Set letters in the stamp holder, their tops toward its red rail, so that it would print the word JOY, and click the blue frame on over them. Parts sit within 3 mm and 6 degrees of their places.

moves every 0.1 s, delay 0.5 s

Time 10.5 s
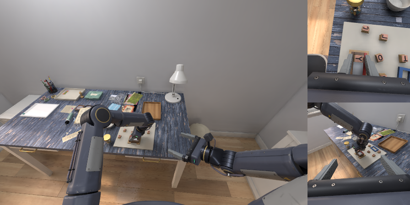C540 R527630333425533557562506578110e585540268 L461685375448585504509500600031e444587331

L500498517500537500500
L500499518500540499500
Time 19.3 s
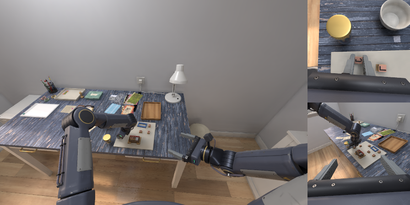C540 R527631333425533557562506578110e585540268 L436691382451587510520500598019e428589329

L512465497500529500500e487469481
L516471496500536500500
L517483496500541500500
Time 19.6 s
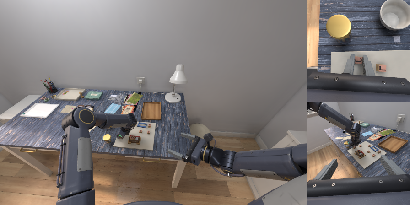C540 R527631333425533557562506578110e585540268 L436690382451587511522500598019e428588329

L518493496500542500500
L517498496500541499500
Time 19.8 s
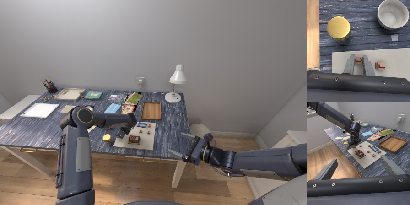C540 R527631333425533557562506578110e585540268 L437686381452587514530500596019e427582326

L517499496500542499500
L517500495500542500500
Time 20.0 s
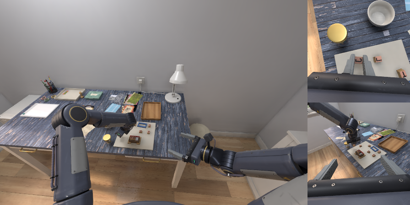C540 R527630333425533557562506578110e585540268 L440679381457587526552500585019e423576321

L518500495500542500500
L517499496500540499500
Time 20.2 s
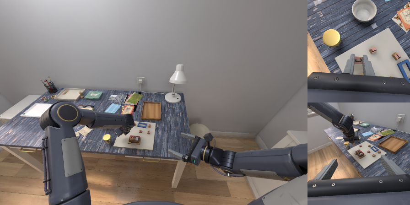C540 R527630333425533557562506578110e585540268 L444676380467587538576501565019e420572318

L514499496500535499500
L512499497501530499500
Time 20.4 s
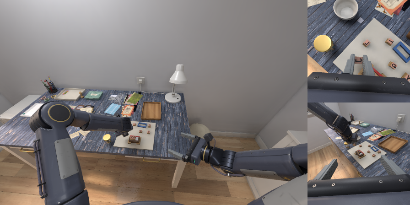C540 R527630333425533557562506578110e585540268 L448676379481587546592500539019e417570314

L511500497500527500500e475518496
L512500497500528501500e458538495
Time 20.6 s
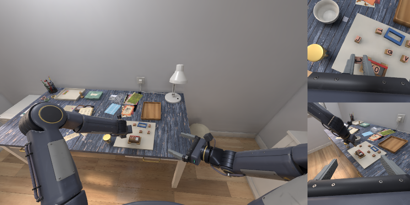C540 R527630333425533557562506578110e585540268 L452676379496587550600501507019e414569312

L512500497500530500500e452554494
L513499497500532499500e458561495
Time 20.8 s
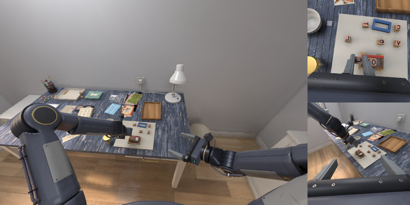C540 R527630333425533557562506578110e585540268 L456676378511587548597500478019e412568310

L515499496500536500500e473557500
L516499496501539500500
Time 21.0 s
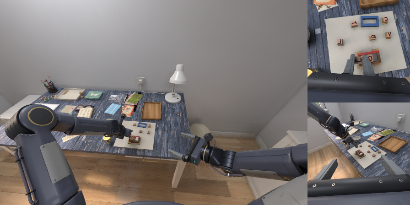C540 R527630333425533557562506578110e585540268 L458676377521586545591500457019e407571309

L518501496501541500500
L517503496500541500500
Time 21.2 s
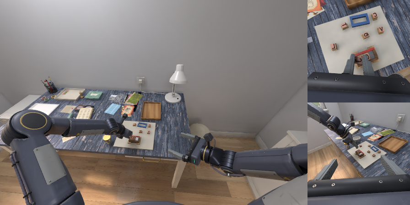C540 R527630333425533557562506578110e585540268 L461676377530587540580500440019e397582308

L514509496500534500500
L511514497500525500500
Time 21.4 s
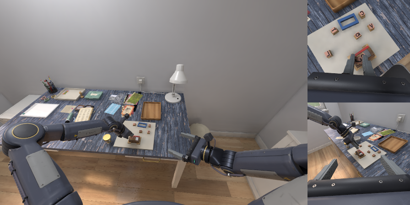C540 R527630333425533557562506578110e585540268 L464676376539587531563499422019e390595308

L506513498501513500500
L502508499501505500500
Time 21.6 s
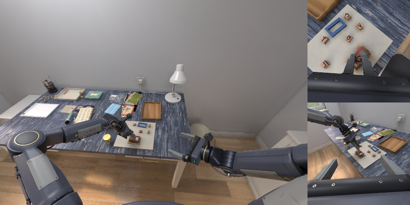C540 R527630333425533557562506578110e585540268 L468676375548587515529500404019e390604310

hold
hold
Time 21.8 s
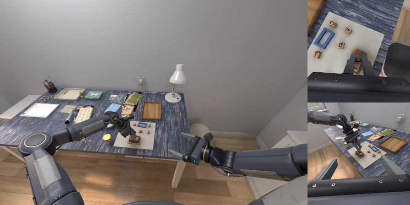C540 R527630333425534557562506578110e585540268 L471677375550586504508499400019e394610314

L500500499
L500500499
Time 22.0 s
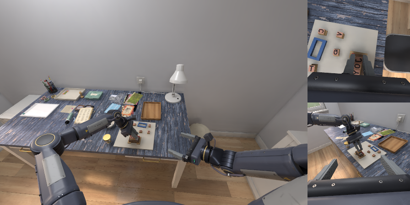C540 R527630333425534557562506578110e585540268 L473680374550586496493499400019e396614317

hold
L499501500
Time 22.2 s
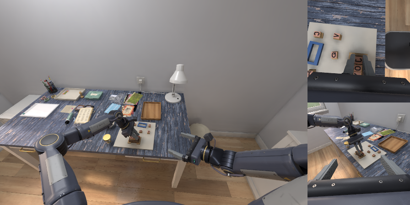C540 R527630333425533557562506578110e585540268 L473682374550586495491500400019e396615317

L498502500
L498502500
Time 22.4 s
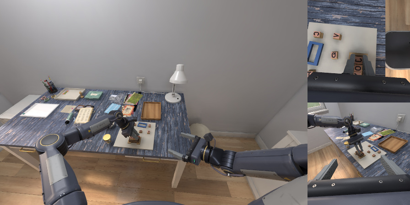C540 R527630333425533557562506578110e585540268 L473682374550586495491500400019e396615317

L498502499
L499503499
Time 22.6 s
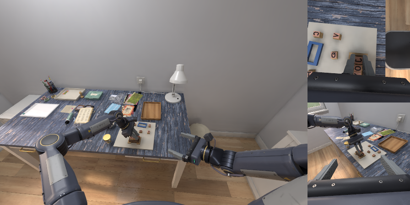C540 R527630333425533557562506578110e585540268 L473682374550586495491500400019e396615317

L500503499
L500503499
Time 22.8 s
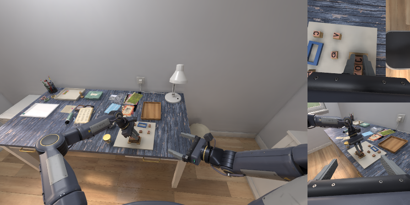C540 R527630333425533557562506578110e585540268 L472683375550586495491500400019e396615317

L500503499
hold
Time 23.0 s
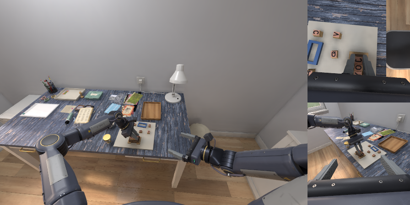C540 R527630333425533557562506578110e585540268 L472683375550586495491500400019e396615317

hold
L500500499500500500512
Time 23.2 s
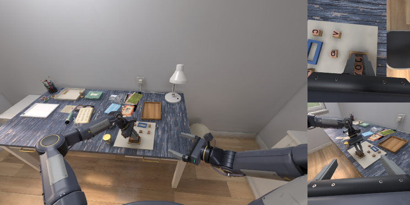C540 R527630333425533557562506578110e585540268 L472684375550586495491500400019e396616317

hold
hold
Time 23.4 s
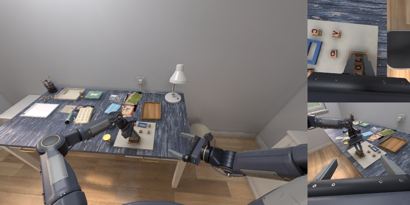C540 R527630333425533557562506578110e585540268 L472685375550586495491500400019e396616317

hold
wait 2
L501498499
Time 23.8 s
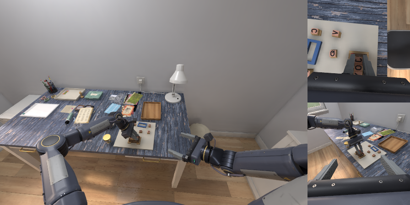C540 R527630333425533557562506578110e585540268 L472685375550586495491500400019e396616317

L501492500
L500485502500498500540
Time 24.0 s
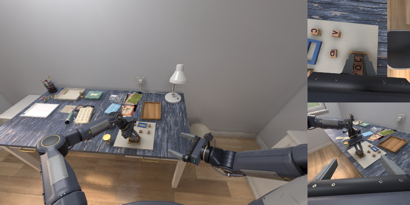C540 R527630333425533557562506578110e585540268 L472685374550586495491500400031e396617317

L501479508500490500540
L503478515501481499540
L505485525501471499537
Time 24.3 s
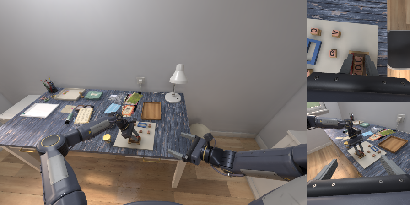C540 R527630333425533557562506578110e585540268 L472685374550586495491500400031e396616317

L505495532500463500500
L506499535500459500500
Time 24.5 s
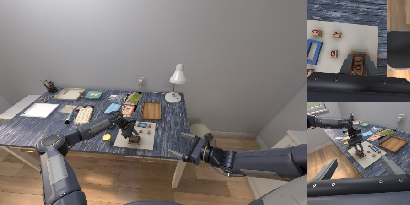C540 R527630333425533557562506578110e585540268 L472682375550586496492500400031e396615317

L506499535501458499500
L506501536501458499500
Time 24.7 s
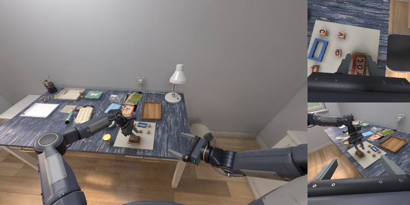C540 R527630333425533557562506578110e585540268 L473678378551586503506500400053e395611316

L505505535501460500500
L505514533501462500500
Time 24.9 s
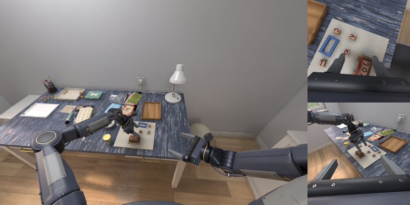C540 R527630333425533557562506578110e585540268 L474676386548586517533500406076e397606317

L505522530501465500500
L503521521501474500500
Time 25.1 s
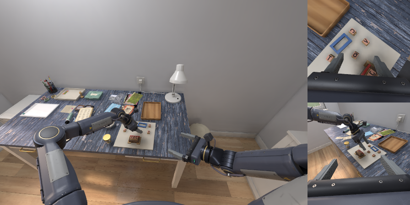C540 R527630333425533557562506578110e585540268 L475677393541586531561500421076e402600320

L501513511501486501500
L499506504501494501500
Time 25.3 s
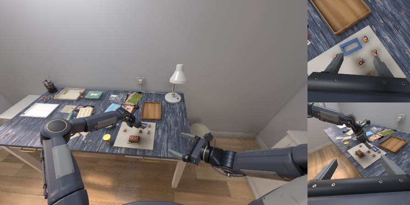C540 R527630333425533557562506578110e585540268 L476678403527586544585500448076e411594324

hold
hold
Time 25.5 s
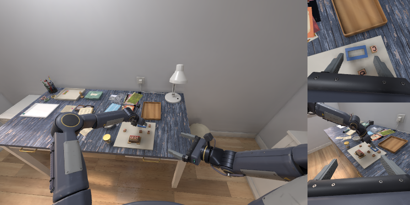C540 R527630333425533557562506578110e585540268 L477683408518586548594499466076e422593328

hold
L500501499
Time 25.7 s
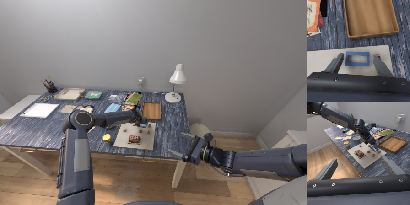C540 R527630333425533557562506578110e585540268 L477686411512585551597500477076e427594330

L500503499
L500505499
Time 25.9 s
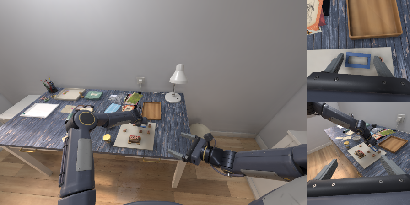C540 R527630333425533557562506578110e585540268 L478686411511585551598500479076e428594331

L499505499
L499505499
L499505499
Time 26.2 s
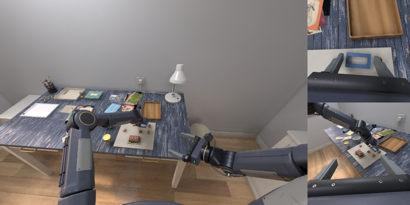C540 R527630333425533557562506578110e585540268 L478687411511585551598500479076e428594331

L500505499
L500505499
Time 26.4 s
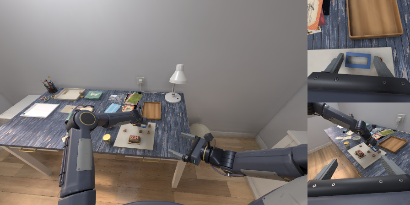C540 R527630333425533557562506578110e585540268 L478688411511585551598500479076e428595331

L500504499
L500503499
